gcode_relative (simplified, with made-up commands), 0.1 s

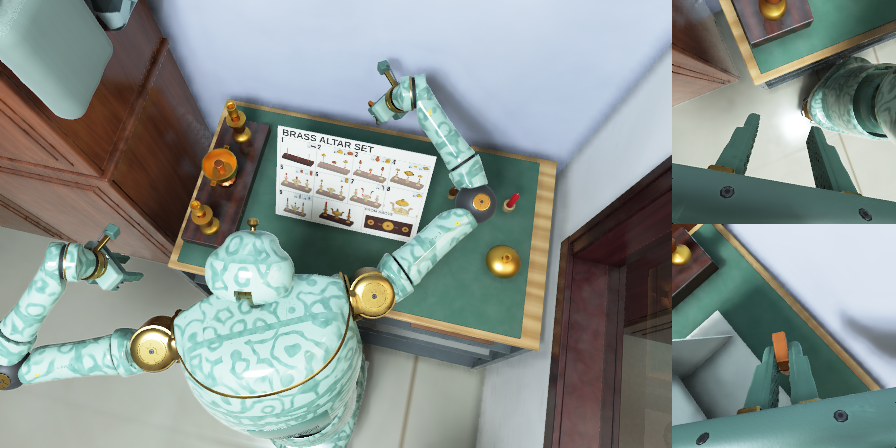R 619 -385 264, 44 28 -85, 55 -84 1, 11. L 331 298 268, 14 -26 -95, -88 -48 0, 47. Base. Camera -107 -131 1444, 34 -6 -94, -23 -97 -2

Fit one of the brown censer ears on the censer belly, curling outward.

T1 G91 G1 X6.1 Y22.3 Z7.9 A0.0 B0.1 C-3.0 S0.2
